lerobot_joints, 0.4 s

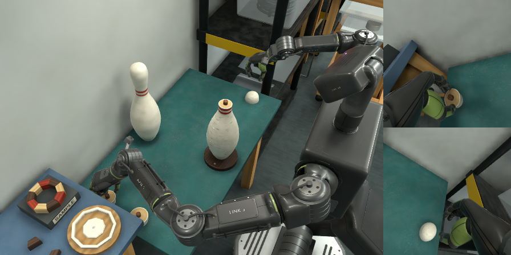R joints 64 93 -65 124 -118 65 -126, 408 -418 139, -1 0 -100, 96 -28 -1, 34, tips 15 22 124, 24 71 125, 7 71 125, -10 40 66, -22 39 59. L joints 75 38 -77 66 46 -69 61, 664 324 67, 0 1 -100, -88 -47 0, 34, tips 15 -22 124, 24 -71 125, 6 -71 125, -10 -40 66, -21 -39 59. Torso joints 278. Base. Camera 78 777 1128, 32 -59 -74, -88 -47 -1
{"right_j1.pos": 64.3, "right_j2.pos": 93.3, "right_j3.pos": -65.3, "right_j4.pos": 124.2, "right_j5.pos": -118.3, "right_j6.pos": 65.0, "right_j7.pos": -125.6, "right_grip.pos": 36, "right_thumb_x.pos": 14.8, "right_thumb_y.pos": 22.1, "right_thumb_z.pos": 124.4, "right_index_x.pos": 23.9, "right_index_y.pos": 71.3, "right_index_z.pos": 125.1, "right_middle_x.pos": 6.5, "right_middle_y.pos": 71.3, "right_middle_z.pos": 124.9, "right_ring_x.pos": -10.1, "right_ring_y.pos": 40.3, "right_ring_z.pos": 65.7, "right_little_x.pos": -21.6, "right_little_y.pos": 39.4, "right_little_z.pos": 59.2, "left_j1.pos": 75.2, "left_j2.pos": 38.4, "left_j3.pos": -77.0, "left_j4.pos": 66.1, "left_j5.pos": 45.8, "left_j6.pos": -68.6, "left_j7.pos": 61.3, "left_grip.pos": 36, "left_thumb_x.pos": 14.7, "left_thumb_y.pos": -22.0, "left_thumb_z.pos": 124.3, "left_index_x.pos": 23.9, "left_index_y.pos": -71.0, "left_index_z.pos": 125.2, "left_middle_x.pos": 6.5, "left_middle_y.pos": -71.4, "left_middle_z.pos": 125.1, "left_ring_x.pos": -10.2, "left_ring_y.pos": -39.9, "left_ring_z.pos": 65.9, "left_little_x.pos": -21.1, "left_little_y.pos": -39.3, "left_little_z.pos": 59.4, "t1.pos": 278.5, "forward.pos": 0.0, "left.pos": 0.0, "turn_left.pos": 0.0}

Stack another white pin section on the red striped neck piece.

{"right_j1.pos": 59.8, "right_j2.pos": 92.6, "right_j3.pos": -69.3, "right_j4.pos": 123.6, "right_j5.pos": -125.7, "right_j6.pos": 59.5, "right_j7.pos": -120.5, "right_grip.pos": 36, "right_thumb_x.pos": 14.6, "right_thumb_y.pos": 22.2, "right_thumb_z.pos": 124.4, "right_index_x.pos": 23.9, "right_index_y.pos": 71.8, "right_index_z.pos": 125.1, "right_middle_x.pos": 6.5, "right_middle_y.pos": 71.5, "right_middle_z.pos": 124.9, "right_ring_x.pos": -10.1, "right_ring_y.pos": 40.5, "right_ring_z.pos": 65.6, "right_little_x.pos": -21.5, "right_little_y.pos": 39.4, "right_little_z.pos": 59.3, "left_j1.pos": 75.0, "left_j2.pos": 38.3, "left_j3.pos": -76.8, "left_j4.pos": 64.5, "left_j5.pos": 46.0, "left_j6.pos": -67.5, "left_j7.pos": 60.2, "left_grip.pos": 36, "left_thumb_x.pos": 14.6, "left_thumb_y.pos": -22.2, "left_thumb_z.pos": 124.3, "left_index_x.pos": 23.9, "left_index_y.pos": -71.4, "left_index_z.pos": 125.1, "left_middle_x.pos": 6.4, "left_middle_y.pos": -71.6, "left_middle_z.pos": 125.2, "left_ring_x.pos": -10.3, "left_ring_y.pos": -40.3, "left_ring_z.pos": 65.2, "left_little_x.pos": -20.8, "left_little_y.pos": -39.3, "left_little_z.pos": 59.2, "t1.pos": 278.5, "forward.pos": 0.0, "left.pos": -0.1, "turn_left.pos": 0.0}
